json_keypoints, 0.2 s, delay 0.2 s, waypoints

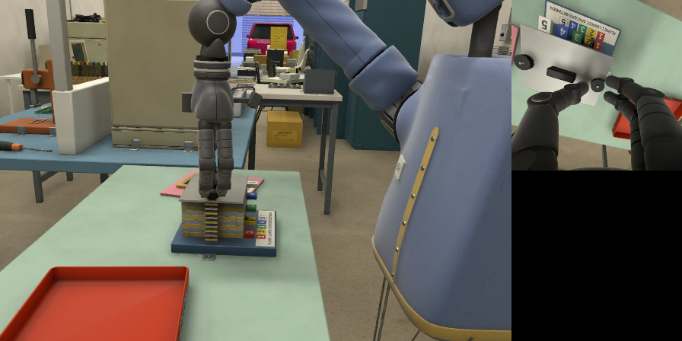R 526 78 131, 1 0 -100, -22 98 0, 27, tips 0 -25 177, 15 24 178, -15 24 178. Base. Camera 455 829 379, -1 -96 -29, -100 0 3
{"arm": {"points": [525.1, 77.2, 251.3, 531.0, 54.9, 131.2, 520.7, 100.3, 131.3], "thumb": [0.0, -25.3, 176.5], "index": [15.2, 23.8, 177.9], "middle": [-15.2, 23.7, 177.9]}, "base": [0.0, 0.0, 0.000]}

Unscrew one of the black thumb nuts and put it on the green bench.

{"arm": {"points": [524.1, 77.0, 251.6, 511.8, 57.9, 131.5, 536.1, 96.8, 131.6], "thumb": [0.0, -25.4, 176.5], "index": [15.2, 23.9, 177.8], "middle": [-15.2, 23.0, 177.9]}, "base": [0.1, 0.8, 0.001]}
